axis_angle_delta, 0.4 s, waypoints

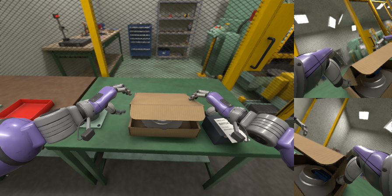R 530 -210 132, 54 47 -70, 69 24 68, 48, tips 14 15 125, 21 78 126, 4 78 125, -12 78 122. L 509 88 169, 50 -50 -71, -68 28 -68, 60, tips 17 -10 124, 21 -85 125, 4 -85 125, -13 -85 121. Base. Head 0 39. Camera 176 0 460, 78 0 -63, 0 -100 0

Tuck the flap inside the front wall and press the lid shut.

right position: 0.2 0.0 -0.1; rotation: -0.19 0.66 -0.73 0.4; gripper: 3.3; thumb: 0.4 0.4 -0.1; index: 0.0 -0.4 0.0; middle: 0.0 -0.2 0.0; ring: 0.0 0.0 0.0
left position: -4.0 -4.0 4.0; rotation: 0.33 0.84 -0.44 8.4; gripper: 6.2; thumb: -0.2 0.2 0.0; index: 0.0 0.0 0.0; middle: 0.0 0.0 0.0; ring: 0.0 0.0 0.0
base: 0.0 0.0 0.0
head: 0.1 -0.6
